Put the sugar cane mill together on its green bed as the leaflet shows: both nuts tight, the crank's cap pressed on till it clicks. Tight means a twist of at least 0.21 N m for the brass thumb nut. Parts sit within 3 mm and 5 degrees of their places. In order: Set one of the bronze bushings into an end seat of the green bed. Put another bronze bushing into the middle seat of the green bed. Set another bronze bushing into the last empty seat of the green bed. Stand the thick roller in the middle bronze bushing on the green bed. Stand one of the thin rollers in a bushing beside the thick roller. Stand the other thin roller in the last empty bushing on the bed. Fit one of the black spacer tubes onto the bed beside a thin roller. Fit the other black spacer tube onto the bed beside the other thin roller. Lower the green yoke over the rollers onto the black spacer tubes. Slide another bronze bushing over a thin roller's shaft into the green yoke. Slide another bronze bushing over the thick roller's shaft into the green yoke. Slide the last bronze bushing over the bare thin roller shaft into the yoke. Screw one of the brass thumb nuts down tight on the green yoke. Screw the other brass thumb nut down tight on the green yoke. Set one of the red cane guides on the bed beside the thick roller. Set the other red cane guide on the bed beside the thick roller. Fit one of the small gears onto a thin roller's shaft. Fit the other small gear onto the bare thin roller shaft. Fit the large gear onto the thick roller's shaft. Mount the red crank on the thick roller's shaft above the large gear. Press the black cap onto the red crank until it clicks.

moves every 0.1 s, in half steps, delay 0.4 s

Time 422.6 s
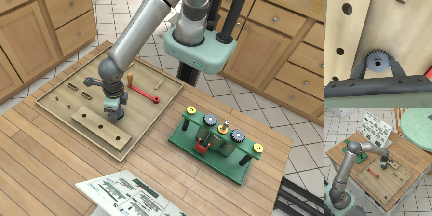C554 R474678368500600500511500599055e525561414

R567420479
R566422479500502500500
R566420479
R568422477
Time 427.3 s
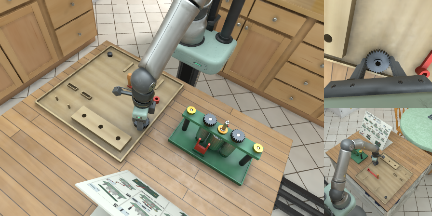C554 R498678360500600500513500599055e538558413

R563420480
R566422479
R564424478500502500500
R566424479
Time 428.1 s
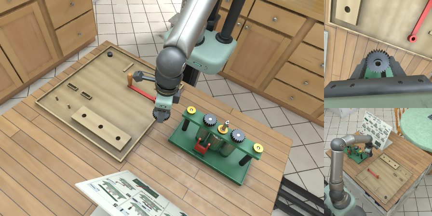C554 R517651354500600500514500599055e551547425

R579450473
R589470471500502500500
R594488470e540516486
R594498470500502500500
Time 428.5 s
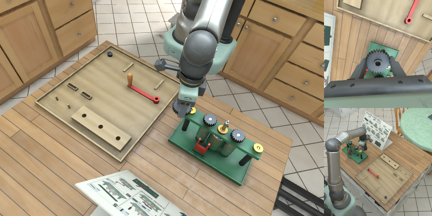C554 R531635350500600500515500599055e556543430

R581508473
R561516480
R533522488
R513526496
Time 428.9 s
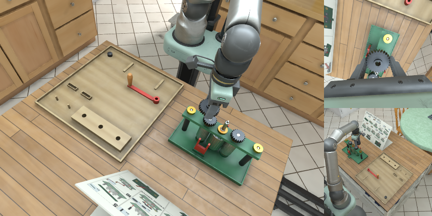C554 R550627343500600500517500599055e563545430

R502518500
hold
hold
hold
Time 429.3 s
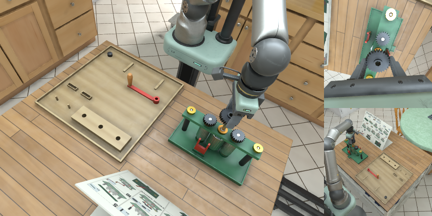C554 R564630339500600500518500598055e569548426

R500500500
R500502500500502500500
R498506500
R498506500500500498500
R500506498
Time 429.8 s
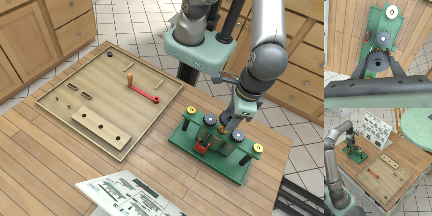C554 R564633339500600500517500598055e569549426

R500506500
R500508500
R500508500
R500508500
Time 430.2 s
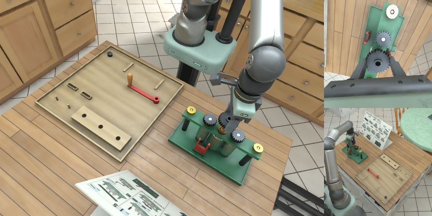C554 R564634339501600500518500598055e569549425

R500508500
R500508500
R500508500
R500508500
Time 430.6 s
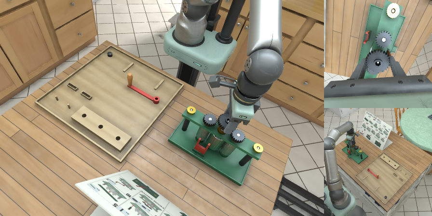C554 R564636339501600500518500598055e569550424

R500508500
R500508500
R500508500
R500506500
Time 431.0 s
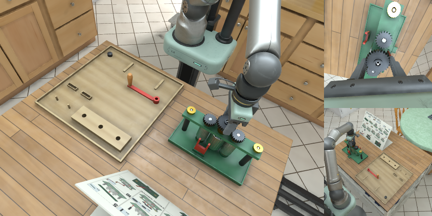C554 R564639339501600500518500598055e569550424

hold
hold
hold
R500498500500488500500
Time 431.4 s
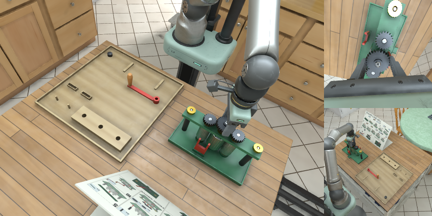C554 R564641339501600500518500598055e569551423

R500498500500480500500
R500498500500492500500
R500500500500506500500
R500504500
R500510500
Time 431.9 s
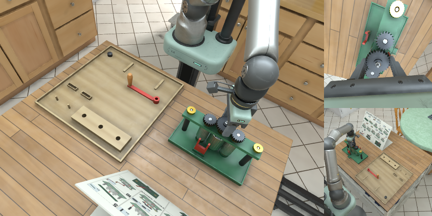C554 R564641339501600500512500599055e569551423

R500512500
R500514500
R500518500
R500522500
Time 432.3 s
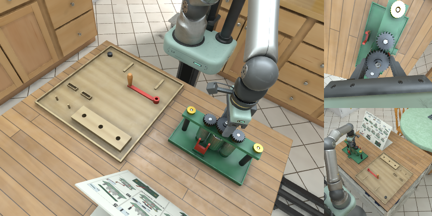C554 R564642339501600500513500599055e569551423

hold
R500522500
hold
hold
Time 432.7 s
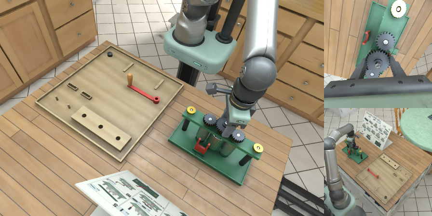C554 R564642339501600499513500599055e569551423

hold
R500518500
R500512500
R502510498
R500508498
R498506500
hold
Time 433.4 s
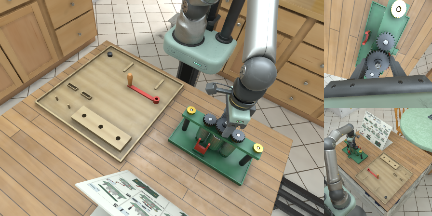C554 R564642339501600499513500599055e569551423

R500506502
R502506502
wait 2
R502506500
R504506501
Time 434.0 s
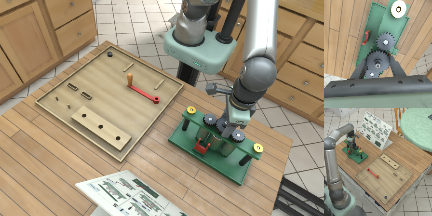C554 R564642339501600500513500599055e569551423

R502506498
hold
R503508496
R501506496
hold
R499506496
